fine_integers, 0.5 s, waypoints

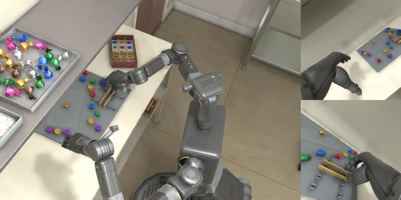R 519 -259 79, 18 -5 -98, 95 -25 19, 13, tips 15 33 124, 24 61 125, 6 61 125, -10 40 66, -21 39 60. L 495 239 267, 6 -17 -98, -94 33 -11, 96, tips 15 12 123, 21 -106 124, 4 -106 125, -13 -107 122, -28 -104 102. Base. Camera 217 907 1495, 5 -63 -77, -96 -24 13
51906,-25860,7950,23644,18168,1727,1271,1532,3313,12372,2398,6059,12519,641,6111,12482,-983,4045,6587,-2149,3896,5953,49487,23910,26741,17672,-25190,2740,9600,1506,1200,12308,2109,-10566,12423,399,-10620,12530,-1253,-10689,12154,-2813,-10438,10222,0,0,0

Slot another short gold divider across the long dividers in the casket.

51602,-22576,6187,22754,19161,1948,1241,1543,3290,12377,2402,6063,12518,639,6116,12479,-985,4051,6593,-2129,3891,5957,49510,23946,26669,17674,-25186,2725,9600,1506,1200,12308,2109,-10566,12423,399,-10620,12530,-1253,-10689,12154,-2813,-10438,10222,15,1,2
